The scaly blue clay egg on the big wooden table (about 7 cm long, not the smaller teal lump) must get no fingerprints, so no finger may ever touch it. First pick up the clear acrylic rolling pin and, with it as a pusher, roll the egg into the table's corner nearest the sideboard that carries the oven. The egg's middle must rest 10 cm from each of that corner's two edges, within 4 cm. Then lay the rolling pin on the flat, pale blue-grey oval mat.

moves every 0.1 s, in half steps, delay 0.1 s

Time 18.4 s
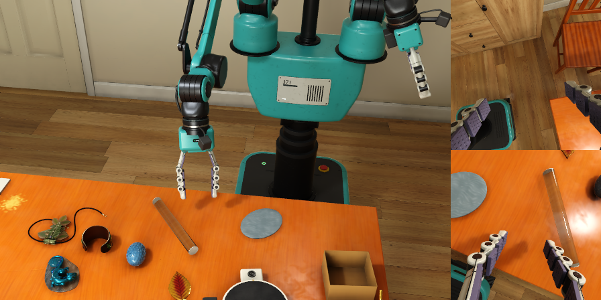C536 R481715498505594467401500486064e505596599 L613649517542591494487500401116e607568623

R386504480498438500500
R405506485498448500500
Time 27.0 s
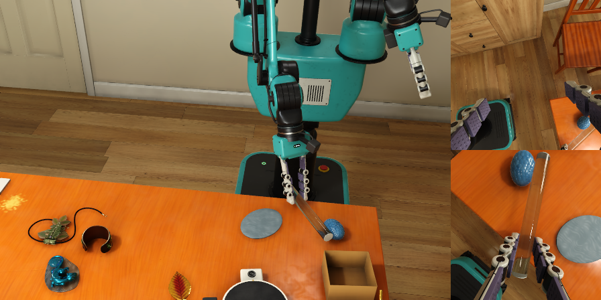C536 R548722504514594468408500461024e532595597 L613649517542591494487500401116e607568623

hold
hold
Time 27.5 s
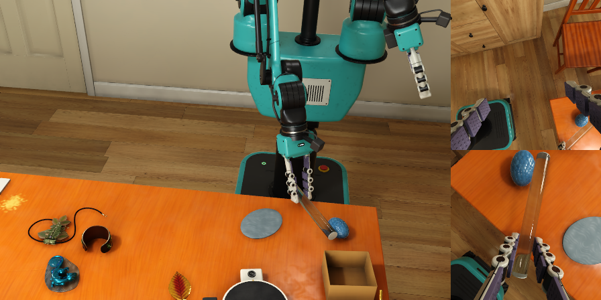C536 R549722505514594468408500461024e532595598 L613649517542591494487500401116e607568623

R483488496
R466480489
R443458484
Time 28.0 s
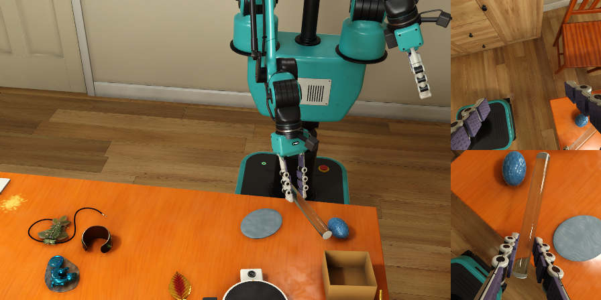C536 R542718502514594468408500461024e529593599 L613649517542591494487500401116e607568623

R411446482498534500500
R411468484498554500500
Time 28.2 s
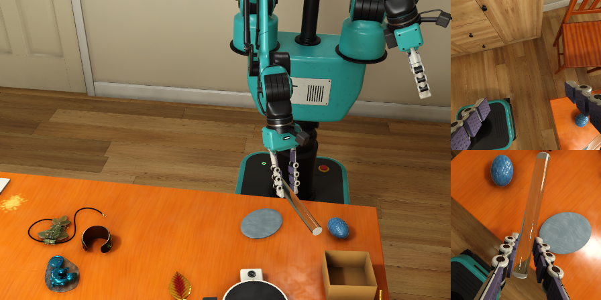C536 R535713501512594468406501467024e526591601 L613649517542591494487500401116e607568623

R417490485498562500500
R434522489498552500500
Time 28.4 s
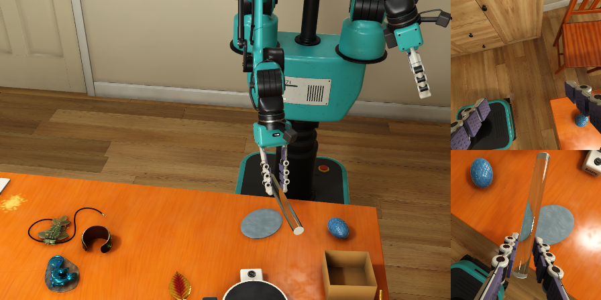C536 R529712500507594466402501482024e525590601 L613649517542591494487500401116e607568623

R452546493500534502500
R473556496
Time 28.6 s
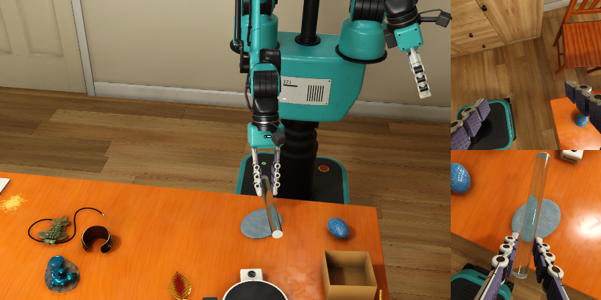C536 R524715499502594465400500494024e524592600 L613649517542591494487500401116e607568623

R488552500
R494540501500502500500
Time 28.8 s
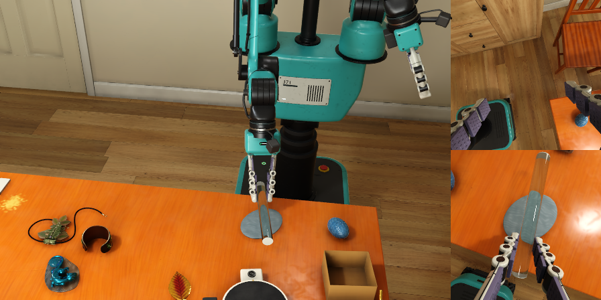C536 R523719498501594466400500497024e524595597 L613649517542591494487500401116e607568623

R498528502
hold
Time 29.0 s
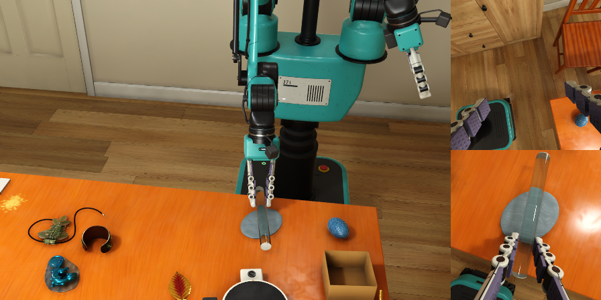C536 R522722498501594466400500497024e524597596 L613649517542591494487500401116e607568623

hold
hold
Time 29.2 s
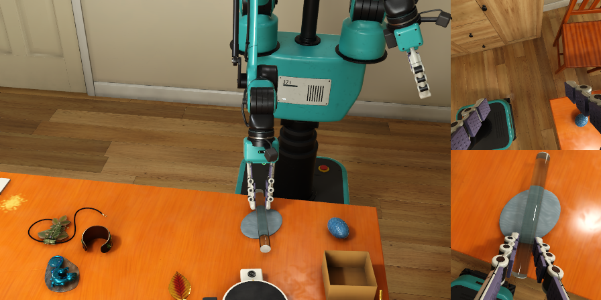C536 R522723498501594466400500497024e523597595 L613649517542591494487500401116e607568623

hold
R500498502500500500540
hold
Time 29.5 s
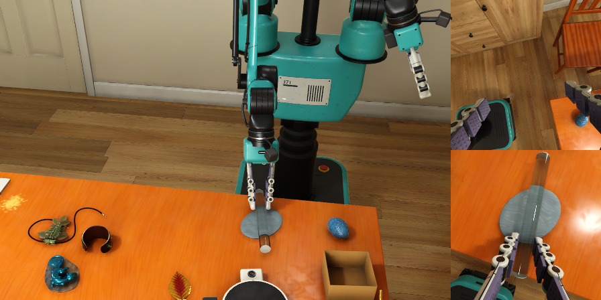C536 R522723498501594465400500497024e523597595 L613649517542591494487500401116e607568623

hold
hold
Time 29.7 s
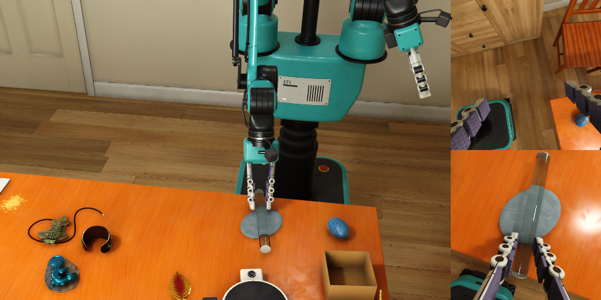C536 R522724498501594465400500497034e523598595 L613649517542591494487500401116e607568623

hold
hold
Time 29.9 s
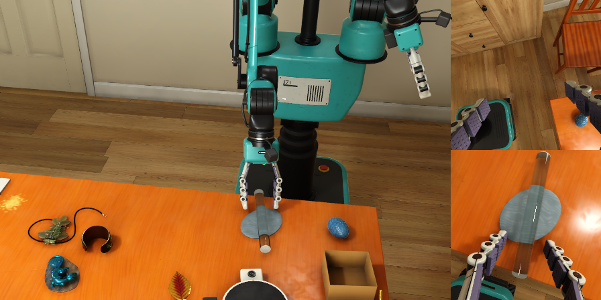C536 R523724498501594466400500497064e523598595 L613649517542591494487500401116e607568623

R500494502
R499482506
R500464514
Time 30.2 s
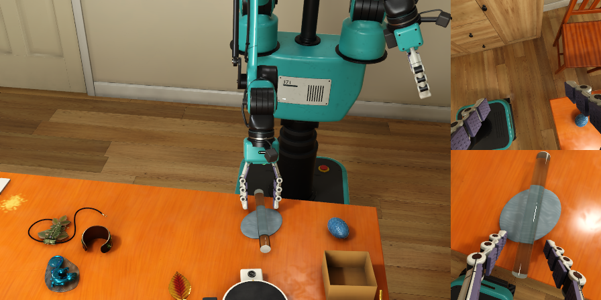C536 R523723498501594466400500497064e523597595 L613649517542591494487500401116e607568623

R499440522
R498418531
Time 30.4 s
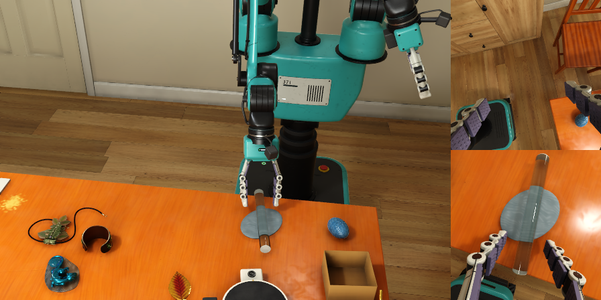C536 R522720500501594466400500497064e524595597 L613649517542591494487500401116e607568623

R499398535
R499386536
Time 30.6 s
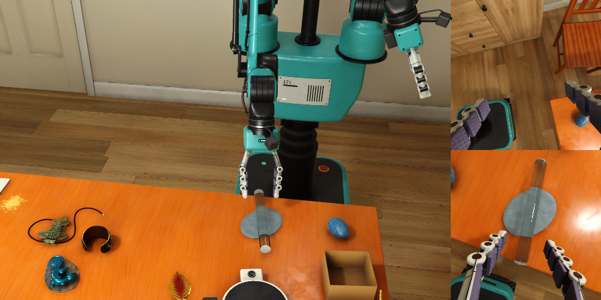C536 R522713502501594466400500497064e524589602 L613649517542591494487500401116e607568623

R499388535
R500398530
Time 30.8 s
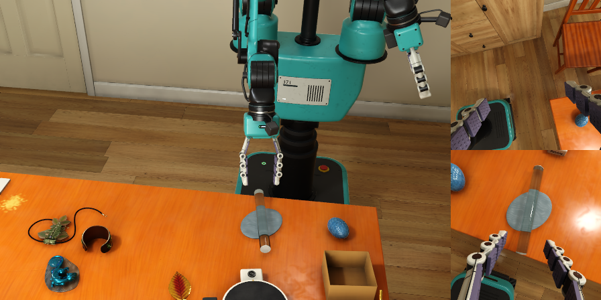C536 R522704505501594466400500497064e524584608 L613649517542591494487500401116e607568623

R499420524
R500440516
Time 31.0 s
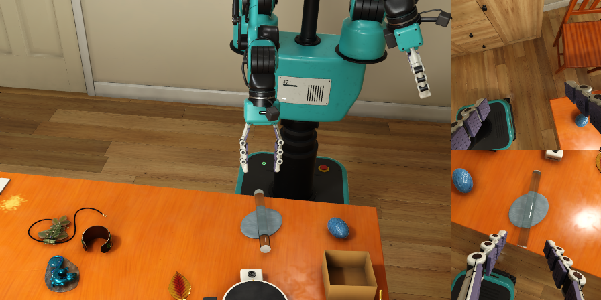C536 R522697507501594466400500497064e524580613 L613649517542591494487500401116e607568623

R499464510
hold
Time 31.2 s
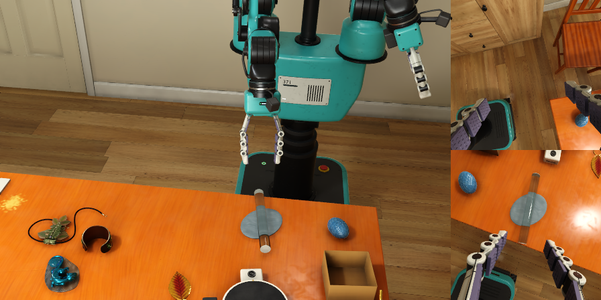C536 R522694508501594466400500497064e524579615 L613649517542591494487500401116e607568623

hold
hold
